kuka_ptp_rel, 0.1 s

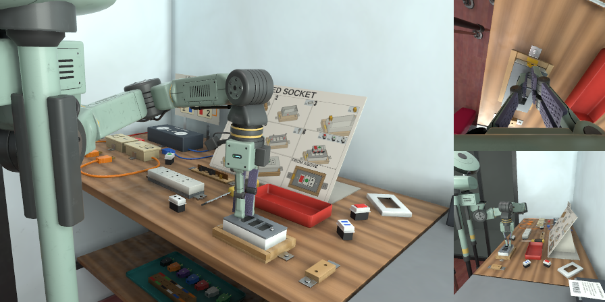R joints -8 94 74 128 77 100 152, 429 -304 60, 0 0 -100, 100 -6 0, 8. Torso joints 584. Base. Camera -281 -521 384, 91 33 -27, 35 -94 4

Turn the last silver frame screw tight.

PTP_REL {A1 0.15, A2 -0.12, A3 -0.07, A4 -0.07, A5 0.08, A6 0.19, A7 2.38}
GRIP(5.2)
